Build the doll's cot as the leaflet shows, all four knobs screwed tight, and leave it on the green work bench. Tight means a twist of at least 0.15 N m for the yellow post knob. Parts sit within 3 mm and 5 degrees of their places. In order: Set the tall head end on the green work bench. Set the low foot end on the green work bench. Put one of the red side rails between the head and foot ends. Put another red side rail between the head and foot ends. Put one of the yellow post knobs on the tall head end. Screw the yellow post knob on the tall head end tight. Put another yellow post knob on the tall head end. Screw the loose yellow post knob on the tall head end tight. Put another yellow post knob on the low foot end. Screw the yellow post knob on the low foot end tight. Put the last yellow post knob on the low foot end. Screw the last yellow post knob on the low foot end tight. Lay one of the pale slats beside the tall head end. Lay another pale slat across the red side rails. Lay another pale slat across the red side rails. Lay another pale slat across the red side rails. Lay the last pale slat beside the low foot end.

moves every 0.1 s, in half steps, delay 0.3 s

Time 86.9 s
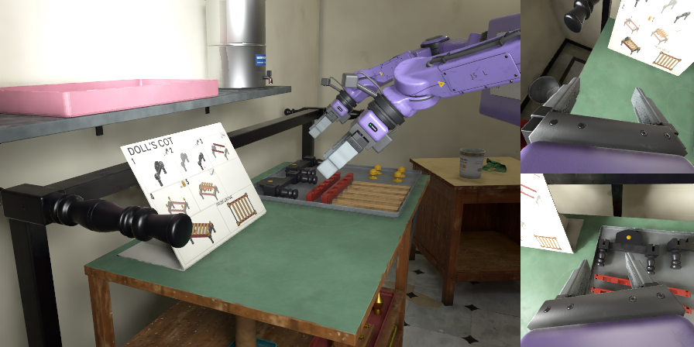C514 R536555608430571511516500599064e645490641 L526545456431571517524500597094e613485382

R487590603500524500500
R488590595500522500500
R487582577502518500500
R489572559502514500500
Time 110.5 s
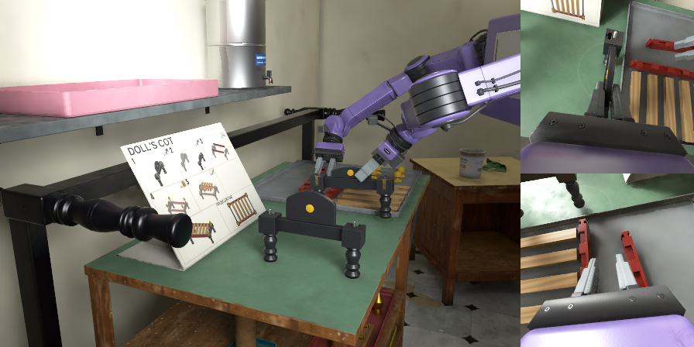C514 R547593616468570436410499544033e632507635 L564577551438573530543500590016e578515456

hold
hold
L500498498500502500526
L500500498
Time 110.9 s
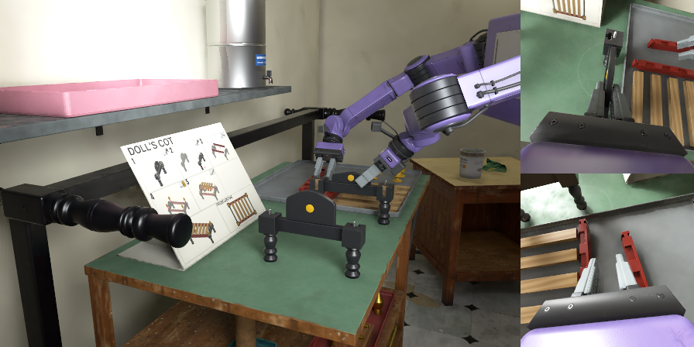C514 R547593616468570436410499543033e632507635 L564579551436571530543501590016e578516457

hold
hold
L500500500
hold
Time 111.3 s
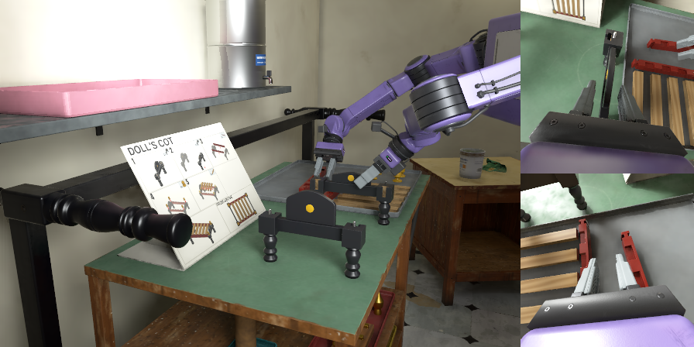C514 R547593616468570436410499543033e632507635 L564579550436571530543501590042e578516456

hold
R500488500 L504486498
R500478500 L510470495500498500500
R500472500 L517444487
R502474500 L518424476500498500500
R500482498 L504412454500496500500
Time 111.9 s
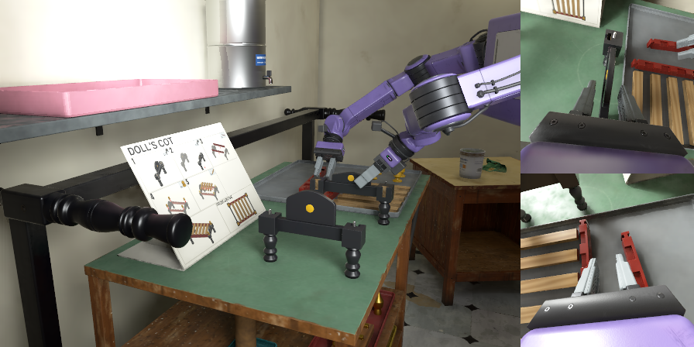C514 R547592616468570436410499543033e632506635 L565578550436571530543501590042e578516456

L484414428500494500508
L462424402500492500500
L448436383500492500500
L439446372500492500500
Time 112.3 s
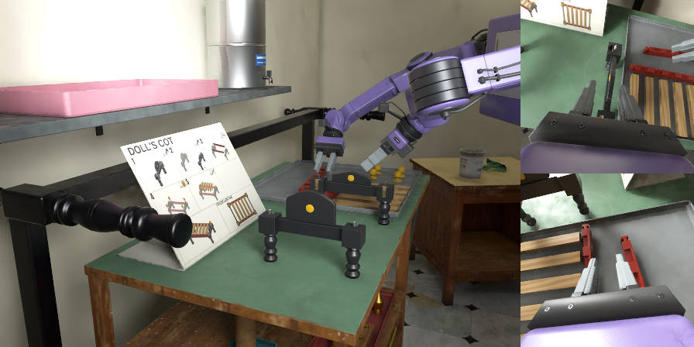C514 R547588616468570436410499543033e634504637 L566562543435571529541500591050e575505449

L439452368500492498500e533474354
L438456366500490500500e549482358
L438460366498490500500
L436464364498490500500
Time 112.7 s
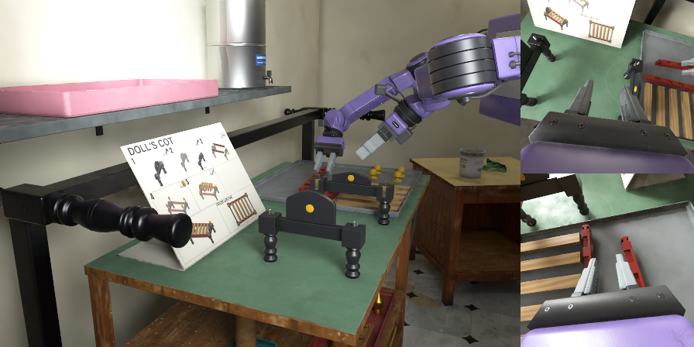C514 R547588616469570436410499543033e634504637 L556552521434571527537500593050e577498425

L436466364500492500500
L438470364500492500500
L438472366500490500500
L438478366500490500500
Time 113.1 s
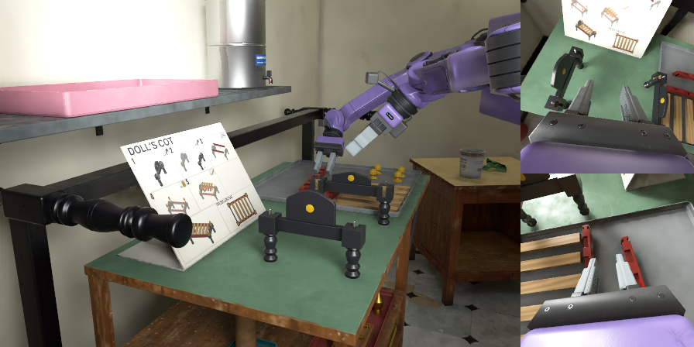C514 R547588616469570436410499543033e633504636 L545545496433571523532500595050e590495401

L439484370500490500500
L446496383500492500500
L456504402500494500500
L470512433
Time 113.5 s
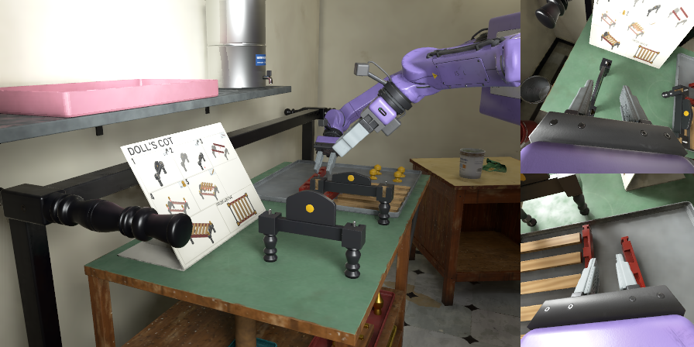C514 R547588616468570436410499543033e633504636 L535541474432571519527500596050e603493388

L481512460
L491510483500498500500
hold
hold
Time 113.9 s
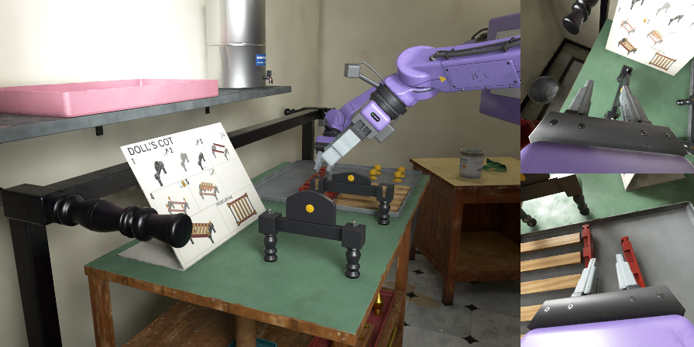C514 R547588616468570436410499543033e633504636 L527542457432571517524499597050e615492381

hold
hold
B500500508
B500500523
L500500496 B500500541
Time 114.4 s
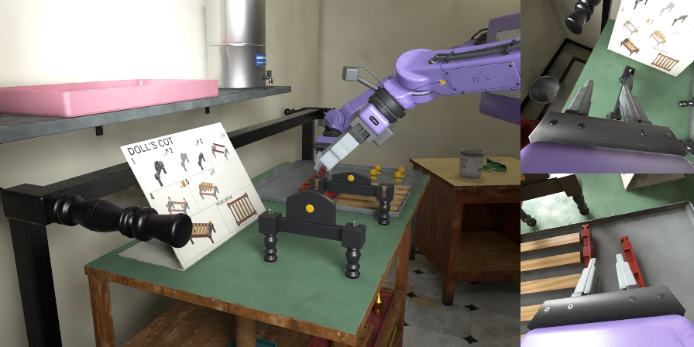C514 R547588616468570436410499543033e633504636 L527542456432571517523499597050e615492381

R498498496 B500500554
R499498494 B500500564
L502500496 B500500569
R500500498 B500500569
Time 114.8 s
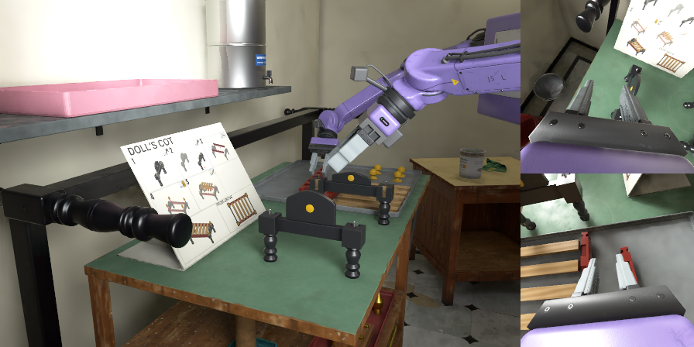C514 R538588606474570434407499536033e620504632 L531542445430571511515500599050e629492376

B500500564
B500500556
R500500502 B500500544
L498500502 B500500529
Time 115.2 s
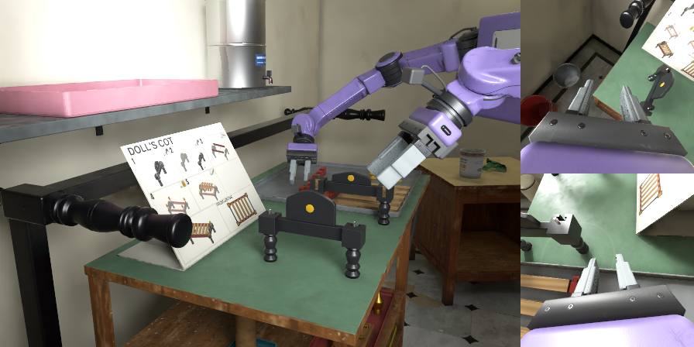C514 R521588577488570430401499516033e596504619 L547542417430571497495499600050e656492370

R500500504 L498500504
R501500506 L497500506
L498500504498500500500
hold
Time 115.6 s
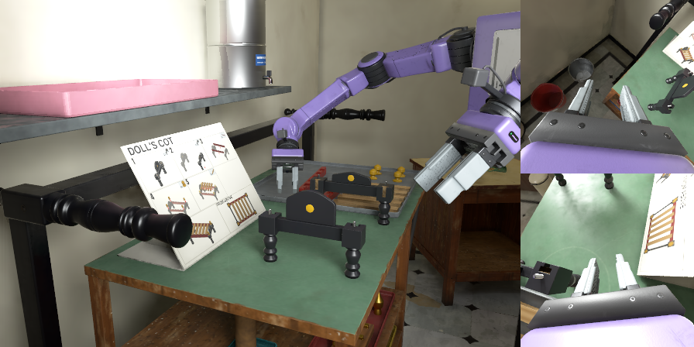C514 R514588559496570429400499505033e585504612 L558542404430571489484499599050e669492370

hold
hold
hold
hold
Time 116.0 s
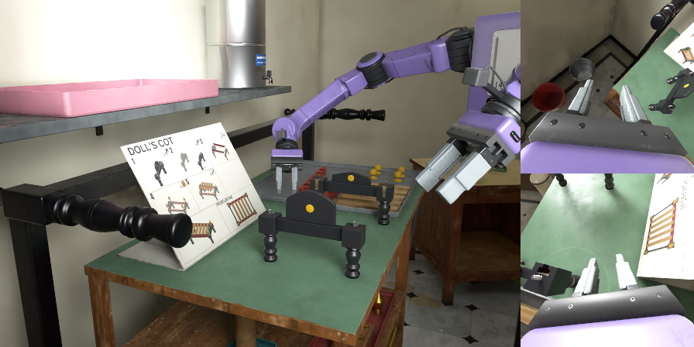C514 R514588560496570429400499505033e586504612 L557542405430571489484500599050e668492370

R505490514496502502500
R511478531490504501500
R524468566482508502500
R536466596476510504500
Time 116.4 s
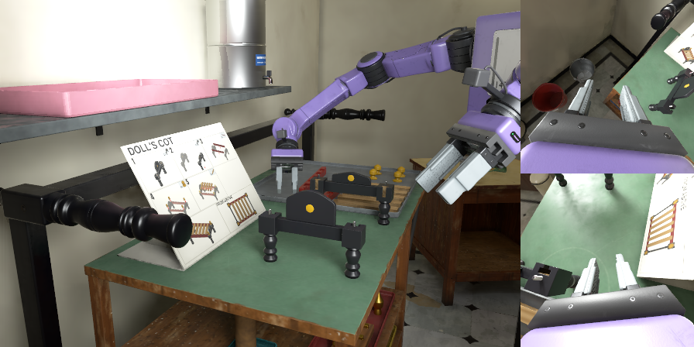C514 R514588560496570429400499505033e586504613 L557542405430571489484500599050e668492370

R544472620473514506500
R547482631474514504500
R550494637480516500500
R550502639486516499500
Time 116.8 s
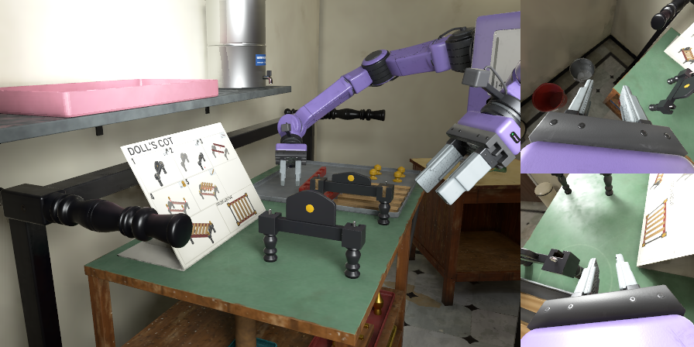C514 R519582573490561422401498511033e595502620 L557542404430571489484500599050e668492370

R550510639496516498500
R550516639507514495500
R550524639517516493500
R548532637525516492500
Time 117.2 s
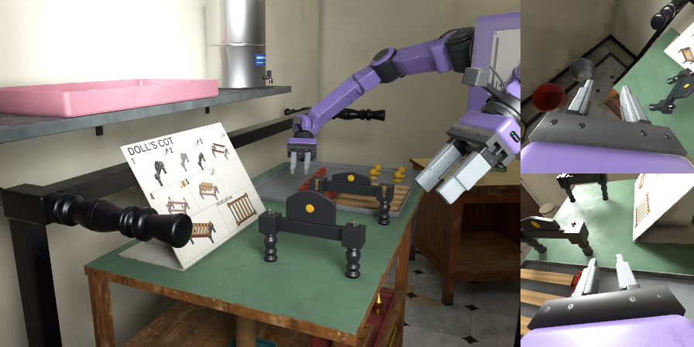C514 R528581598481552416402499521033e601501624 L557542405430571489484500599050e668492370

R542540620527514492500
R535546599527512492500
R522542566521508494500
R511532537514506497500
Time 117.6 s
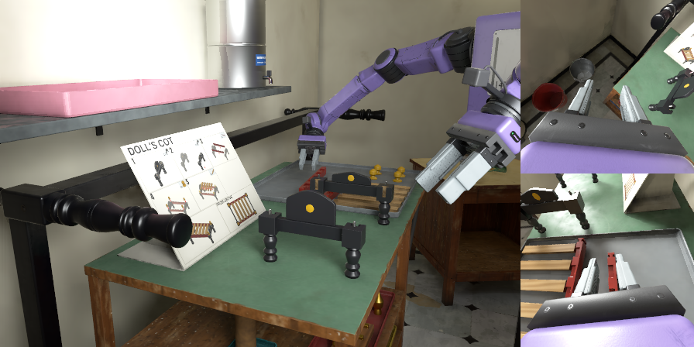C514 R536585621476559423405500530033e603502625 L557542405430571489484500599050e668492370

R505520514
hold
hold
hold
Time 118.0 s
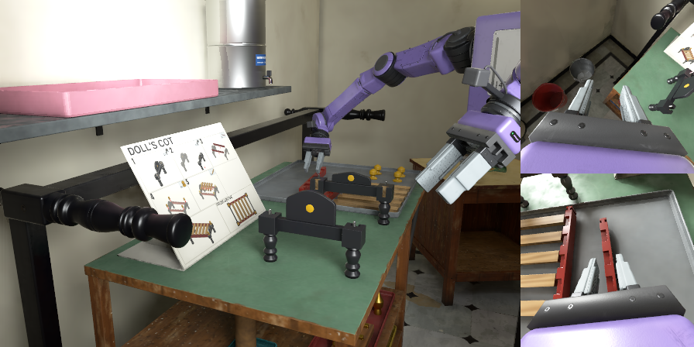C514 R540593636474570434407499536033e602505624 L557542405430571489484500599050e668492370

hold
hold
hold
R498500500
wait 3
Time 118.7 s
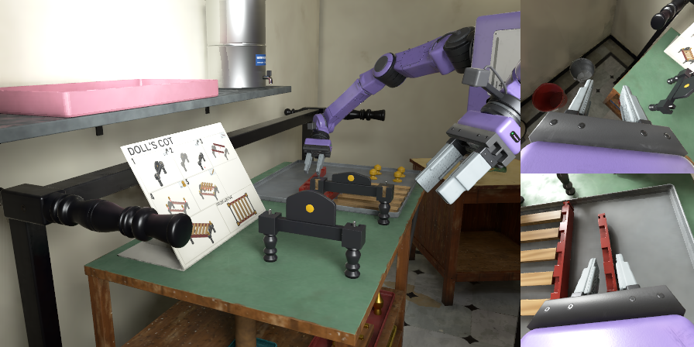C514 R541594636474570434407499536033e602505624 L557542405430571489484500599050e668492370

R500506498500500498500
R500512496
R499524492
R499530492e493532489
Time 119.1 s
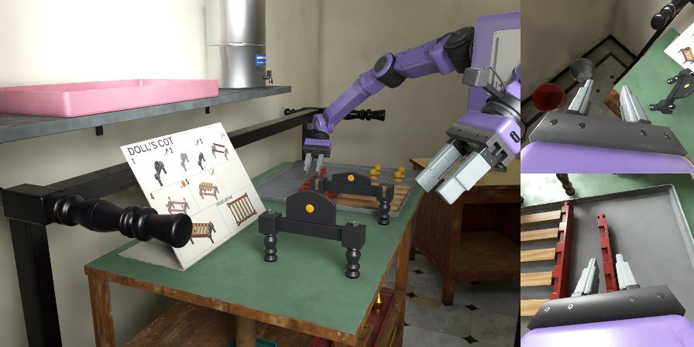C514 R540594636474571434407499536033e602505623 L557542405430571489484500599050e668492370

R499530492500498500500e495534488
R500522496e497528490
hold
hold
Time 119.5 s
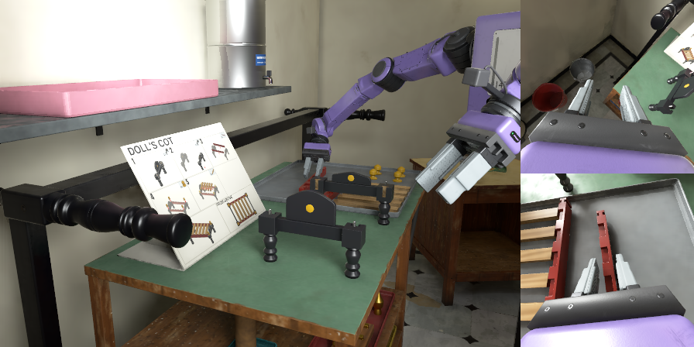C514 R540598635474571434407500536033e601509622 L557542405430571489484500599050e668492370

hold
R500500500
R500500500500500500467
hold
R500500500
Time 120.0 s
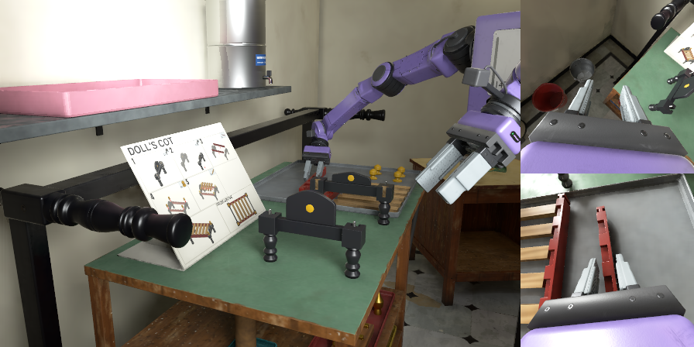C514 R540600634475571434406500535033e600512620 L557542405430571489484500599050e668492370

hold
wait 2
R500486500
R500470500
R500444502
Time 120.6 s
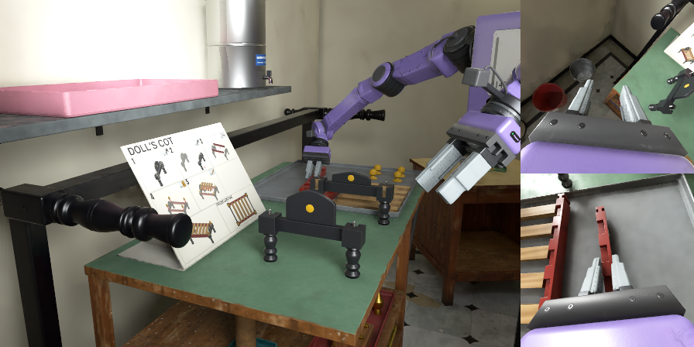C514 R540600634475571434406500535020e600512620 L557542405430571489484500599050e668492370

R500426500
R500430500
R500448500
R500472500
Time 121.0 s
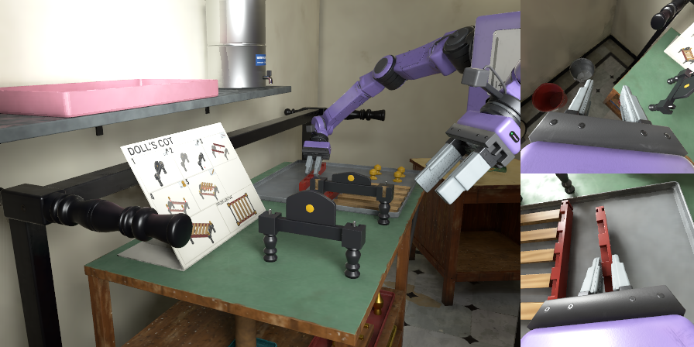C514 R540592634475571434406499535020e604503625 L557542405430571489484500599050e668492370

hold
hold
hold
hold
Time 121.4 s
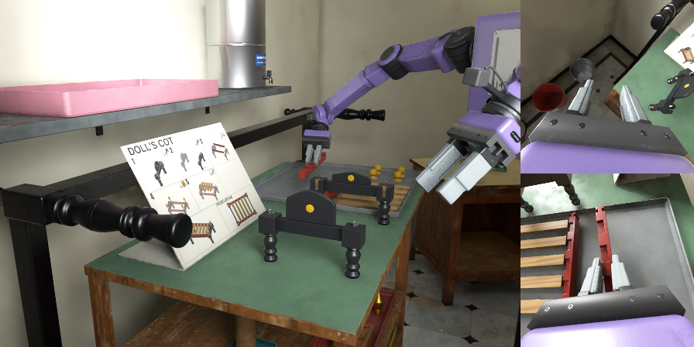C514 R540585634475571434406500535020e607498627 L557542405430571489484500599050e668492370

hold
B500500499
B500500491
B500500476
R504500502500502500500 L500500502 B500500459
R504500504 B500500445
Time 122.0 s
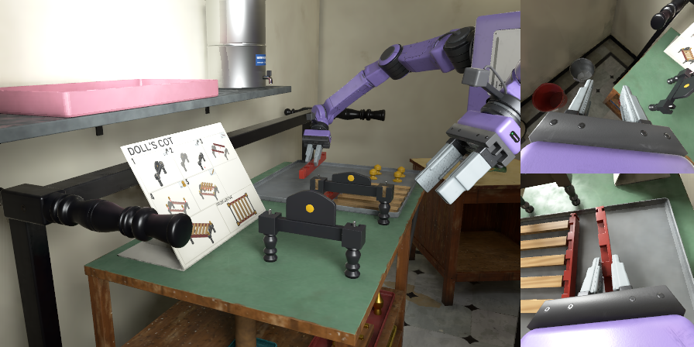C514 R541585635474571434407500536020e608499627 L556542405430571489485500599050e667492370

R504500504 L500498504 B500500436
B500500431
R502500500 L500500502 B500500432
B500500438
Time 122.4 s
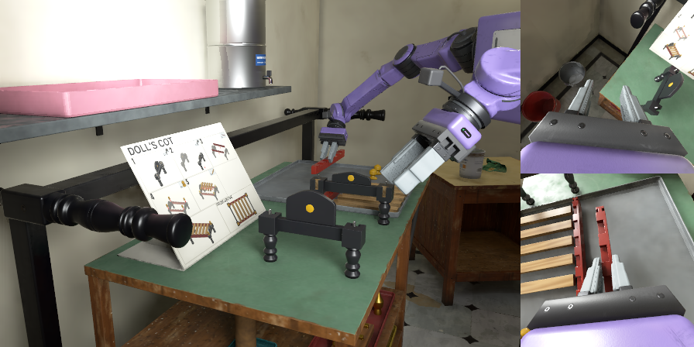C514 R558585651466571438412500548020e621498633 L545543420429571498497500600050e653492371

B500500448
L500500498 B500500461
R498498498 L500500496 B500500478
hold
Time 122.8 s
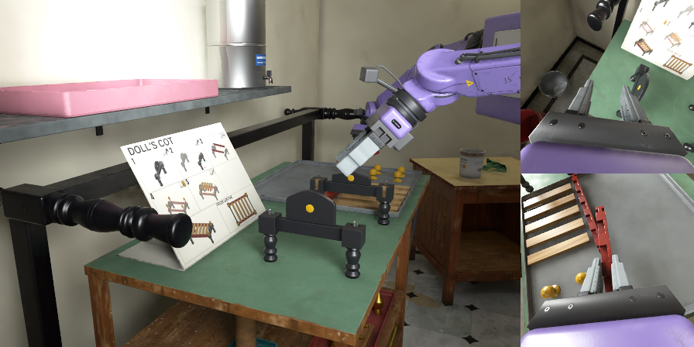C514 R591585671453571446424500565020e652498641 L529542449431571513518500598050e621492379

R494498495 L501500494
hold
hold
hold
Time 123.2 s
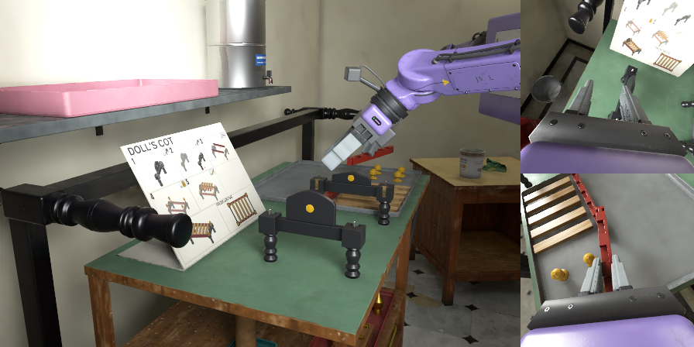C514 R598585674451571448427500568020e657498642 L527542455431571516522500598050e616492381

hold
R500488500
R498474496
R490452479
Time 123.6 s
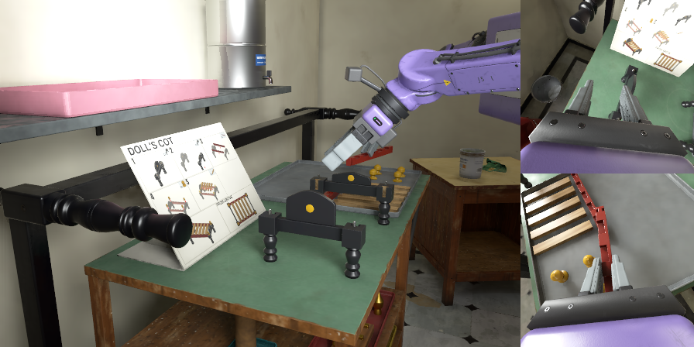C514 R597585674452571448427500568020e657498642 L527542454431571516522500598050e617492380

R480440458500498500500
R463440424500496500500
R447450397500492500500
R434460378500492500500
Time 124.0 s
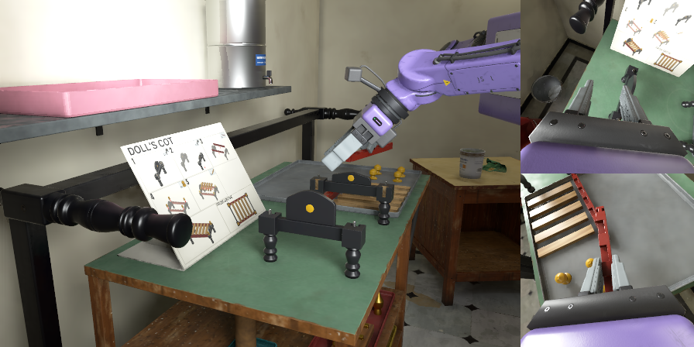C514 R596580671452571449427500568020e660495642 L527542454431571515522500598050e617492380

R431468371500492500500
R429476367500492500500e502488498
R431480367500492500500
R431482367500492500500
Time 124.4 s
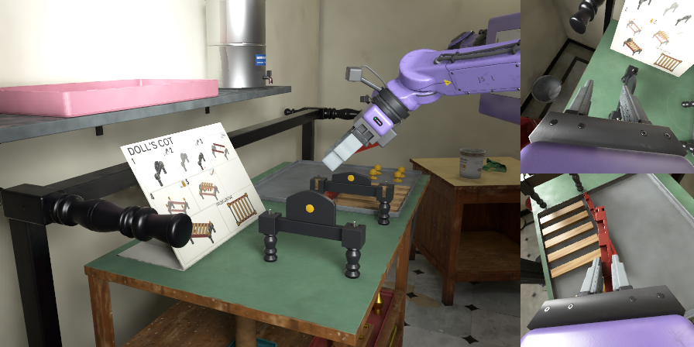C514 R584571649454572447424500565020e670487641 L527542454431571515522500598050e617492380

R431482367500494500500
R430484365500494500500
R430486365500492500500
R431486367500492500500
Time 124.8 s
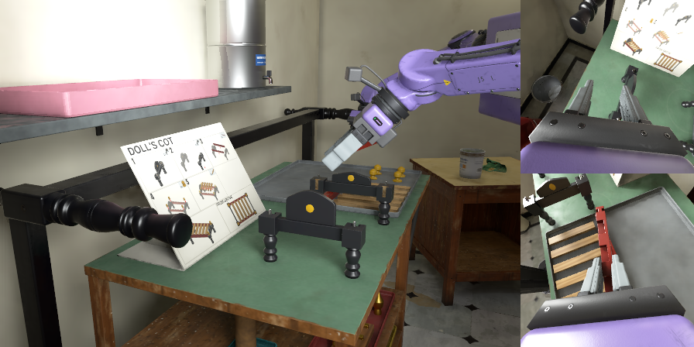C514 R572567625457572445421500561020e667487641 L527542454431571515522500598050e617492380

R431488367500492500500
R431488367500494500500
R431490367500494500500
R429490367500494500500e411548484
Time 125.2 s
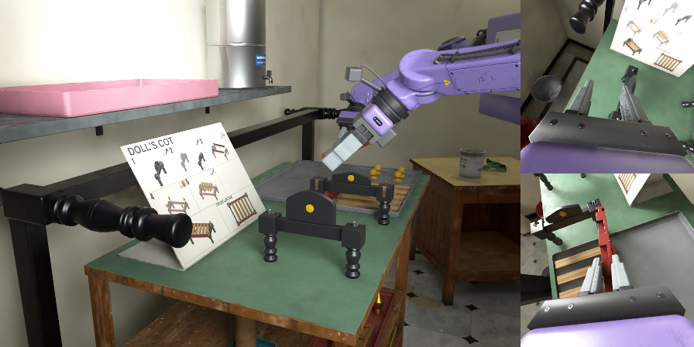C514 R560565603460572443418500557020e660492642 L527542454431571515522500598050e617492380

R429492367500492500500e400552473
R431496367500494500500
R431496367500494500500
R431496367500494500500
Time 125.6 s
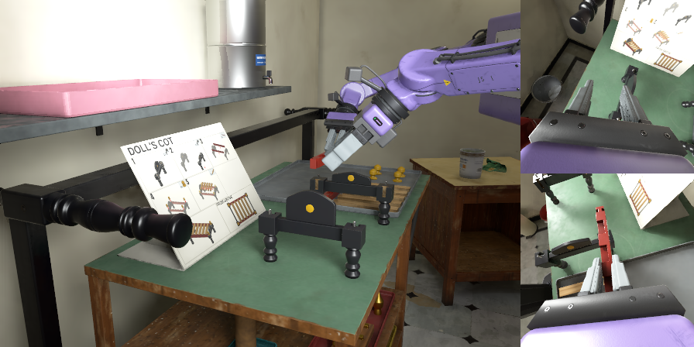C514 R547564578463572442416500554020e645499640 L527542454431571515522500598050e617492380

R429498367502494500500
R429502367502494500500
R431504367502492500500
R433508374500492500500e408524404
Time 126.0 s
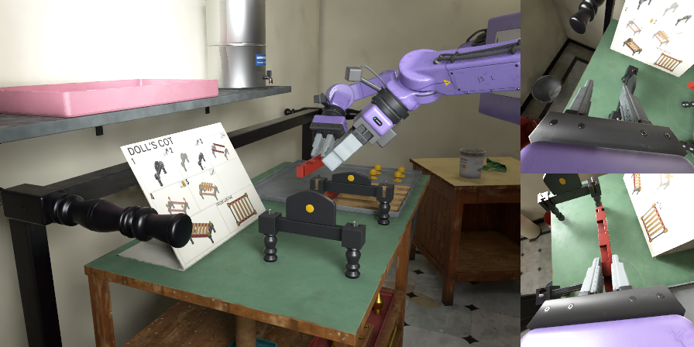C514 R533563550466572440413500549020e620508629 L527542454431571515522500598050e617492380

R438514382500494500500
R450526403
R462534426500498502500
R477536460
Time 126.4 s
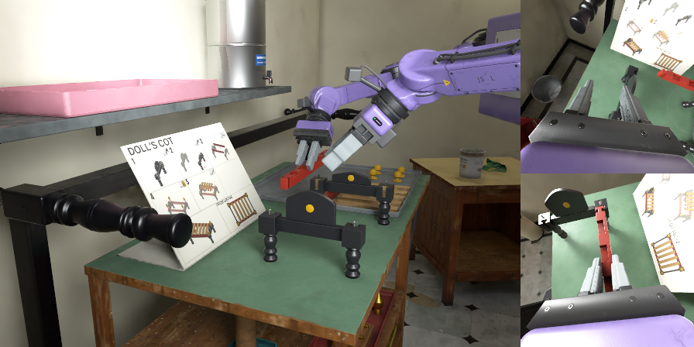C514 R520564526470573438410501544020e602512612 L527543454431571515522500598050e617492380

R489530483
R496520498
hold
hold
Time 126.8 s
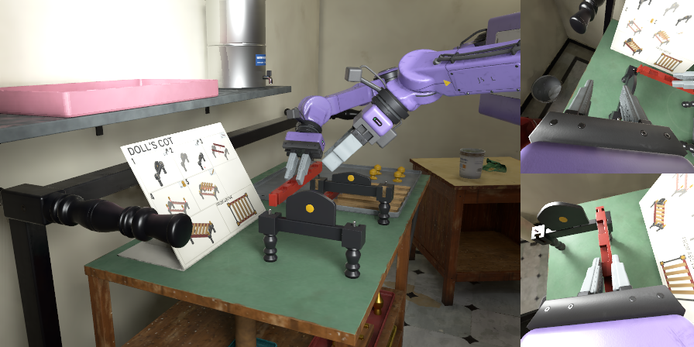C514 R515570516470572438410500543020e597516601 L527542454431571516522500598050e617492380

hold
R502502502502500498500
R502506504
R500512504
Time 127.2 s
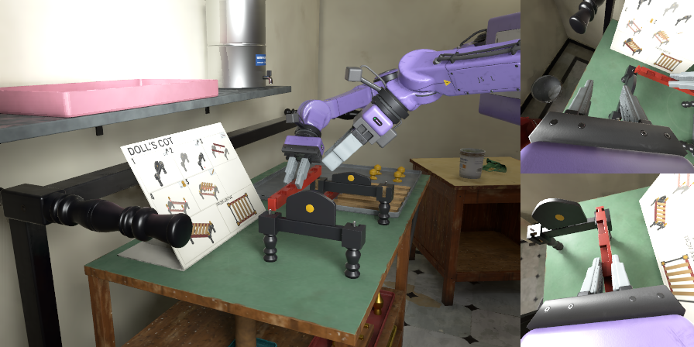C514 R515571516470572438410500544020e597516601 L527542454431571516522500598050e617492380

R500514502
R500512500
R500512500
R500512500498500500500
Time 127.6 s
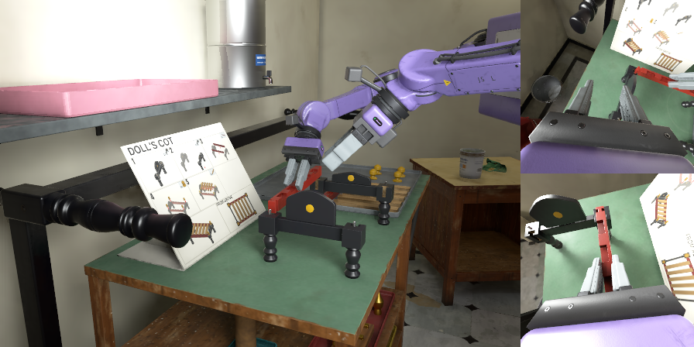C514 R515573516471573439410500544020e597516600 L527542454431571516522500598050e617492380

R500514502494500501500
hold
hold
R502500500
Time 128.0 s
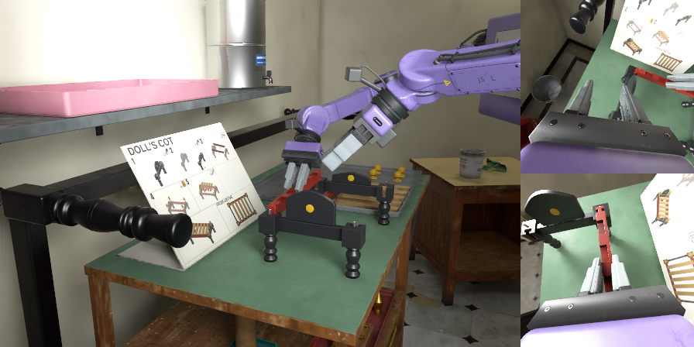C514 R515575516471573438410501543020e597517599 L527542454431571516522500598050e617492380

R502500500
hold
hold
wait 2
R502498500
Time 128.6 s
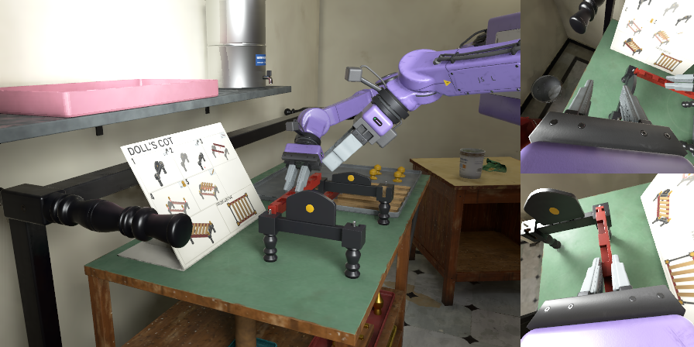C514 R515576516470571437410501543020e598519600 L527542454431571516522500598050e617492380

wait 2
R502504500
R502508500
R502514500
R502518500
R500516500
R500512500
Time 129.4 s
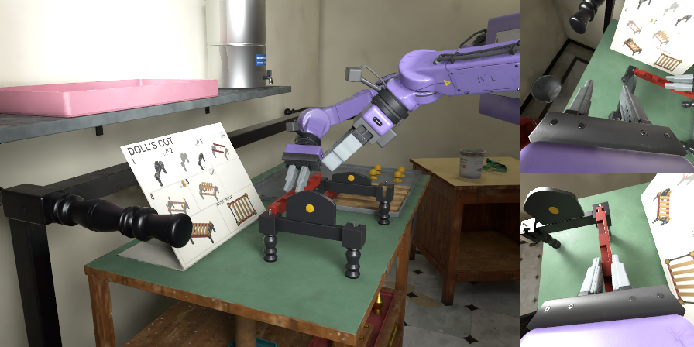C514 R515577516470571437410501544020e598519600 L527542454431571516522500598050e617492380

hold
hold
hold
R500500500500500500516
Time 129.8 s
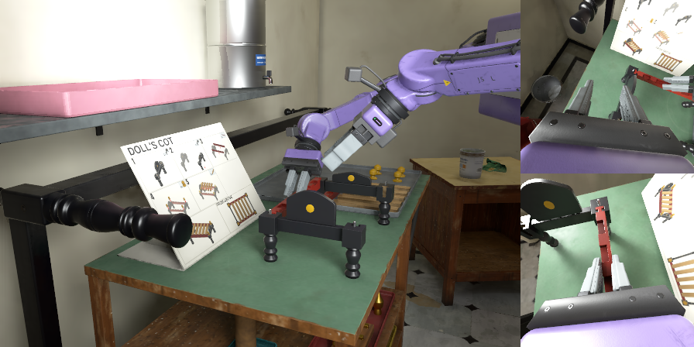C514 R515580516470571437410501543020e598521599 L527542454431571516522500598050e617492380

hold
hold
hold
hold
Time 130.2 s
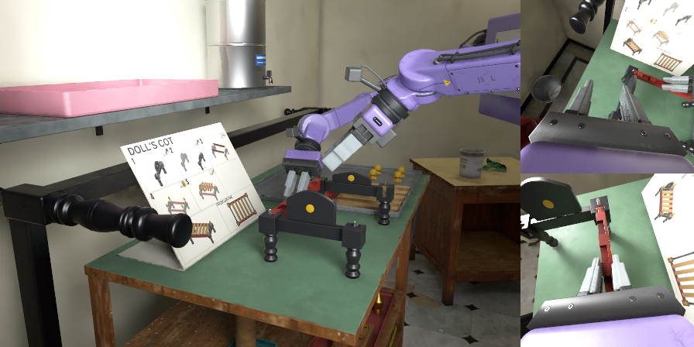C514 R515580516470571437410501543036e598521599 L527542454431571516522500598050e617492380

hold
R502484500
R502466504500502500500
R505444516500512500500
R509434533500526500497
R516442552500544500500e530466569
R522458570500558500500e542476572
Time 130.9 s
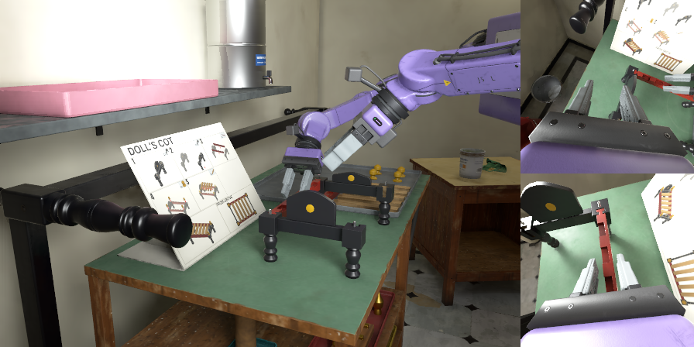C514 R515576517469571437410501544036e598518601 L527542454431571516522500598050e617492380

R528480587500572500500e552490569
R533494599500582500500e557502561
R538504616500596500500e558512551
R543510630500606500500e551514541
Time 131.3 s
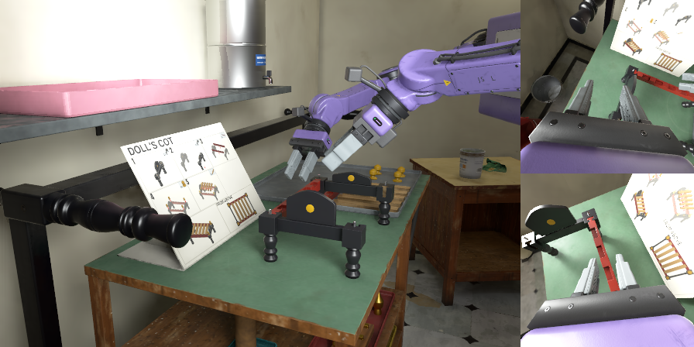C514 R518567527452572449427500568033e605513615 L527542454431571516522500598050e617492380

R548514641500614502500e540514528
R555522647500618502500e525508516
R561528650500620500500e512508505
R565532650500622500500e502506498
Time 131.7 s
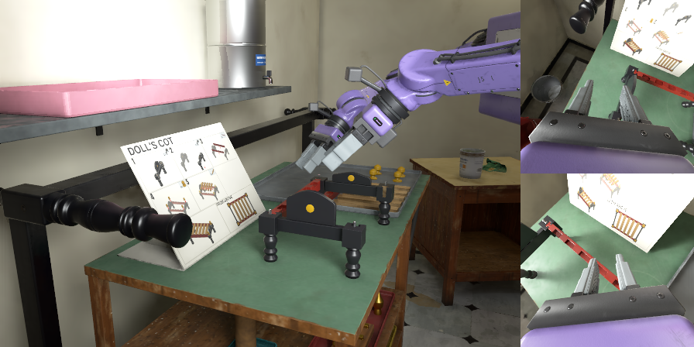C514 R525567546433572479471500596033e613515622 L527542454431571516522500598050e617492380

R571536649502622498500
R575540647502622498500
R580544644502620498500
R582548640502620498500
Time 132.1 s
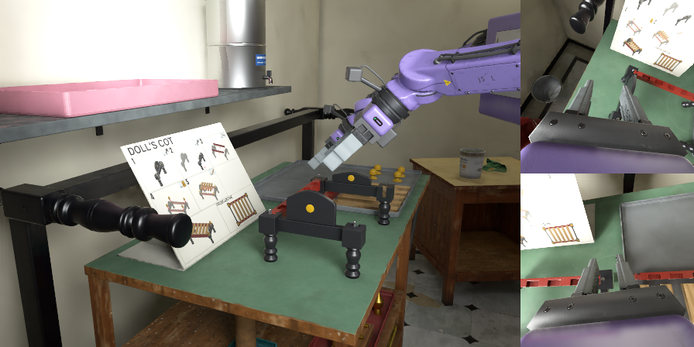C514 R535571573436571529543502590033e617516624 L527542454431571516522500598050e617492380

R582550636500618496500
R581554630500616496500
R574558615500604496500e512524497
R566558594500586498500
